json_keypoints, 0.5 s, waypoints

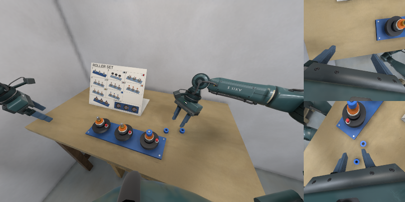R 419 -193 111, -15 36 -92, 92 38 0, 44. L 537 438 147, 23 -25 -94, -74 -68 0, 110. Base. Camera 114 -14 491, 78 -12 -61, -16 -99 0
{"right": {"points": [437.0, -235.9, 221.4, 389.7, -205.1, 110.8, 448.6, -180.6, 110.8]}, "left": {"points": [508.9, 467.7, 259.6, 488.9, 393.9, 146.7, 584.5, 481.7, 146.9]}, "base": [0.0, 0.0, 0.000]}

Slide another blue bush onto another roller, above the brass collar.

{"right": {"points": [445.0, -273.7, 158.7, 399.6, -246.9, 46.3, 458.5, -222.4, 46.4]}, "left": {"points": [509.1, 467.5, 259.9, 489.1, 393.7, 146.9, 584.7, 481.6, 147.2]}, "base": [0.0, 0.1, 0.000]}
